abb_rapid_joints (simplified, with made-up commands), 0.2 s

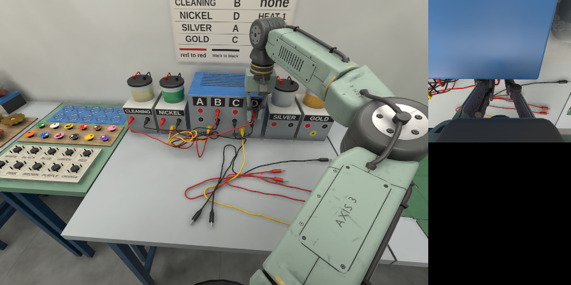R joints 49 111 -87 74 109 -97 28, 809 -95 930, 2 0 -100, 0 -100 0, 19. Torso joints 564. Base. Camera 240 5 1301, 75 5 -66, 6 -100 0
MoveAbsJ [48.6,110.8,-86.9,74.2,108.7,-97.3,27.7], v10, fine, tool0;
g_MoveTo 18.9;
Set_torso [564.1];
Set_base [0.0,0.0,0.0];

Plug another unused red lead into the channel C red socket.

MoveAbsJ [48.7,110.9,-86.9,74.4,108.7,-97.2,27.7], v10, fine, tool0;
g_MoveTo 25.8;
Set_base [0.1,0.1,0.0];
